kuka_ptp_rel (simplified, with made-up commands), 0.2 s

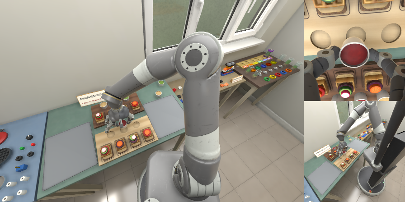R joints -5 32 54 119 -48 52 -43, 347 365 98, -2 4 -100, -32 95 4, 49, tips 0 -38 176, 30 103 172, 0 35 178, -30 103 172. Torso joints 766. Base. Camera 14 160 778, 61 2 -79, 4 -100 0

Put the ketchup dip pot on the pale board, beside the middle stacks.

PTP_REL {A1 -2.34, A2 1.55, A3 -1.27, A4 1.03, A5 -2.04, A6 -2.28, A7 4.22}
GRIP(34.0)
